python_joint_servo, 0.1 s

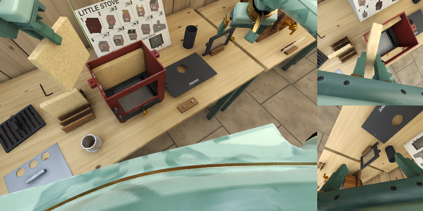R joints 43 62 -32 111 89 -111 88, 491 -402 291, 39 -14 -91, 34 94 0, 110. L joints 76 40 -50 118 122 -129 90, 459 156 410, 31 -21 -93, -42 -91 6, 19. Torso joints 399. Base. Head -14 64. Camera 107 -15 655, 43 -11 -90, -25 -97 0
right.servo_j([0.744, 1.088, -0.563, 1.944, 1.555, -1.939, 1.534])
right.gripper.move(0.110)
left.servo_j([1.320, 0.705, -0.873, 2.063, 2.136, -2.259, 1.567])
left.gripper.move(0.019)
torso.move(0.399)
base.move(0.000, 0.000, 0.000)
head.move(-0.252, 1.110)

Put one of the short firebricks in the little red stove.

right.servo_j([0.744, 1.089, -0.562, 1.944, 1.556, -1.937, 1.533])
left.servo_j([1.435, 0.561, -1.001, 1.993, 2.095, -2.268, 1.829])
left.gripper.move(0.000)
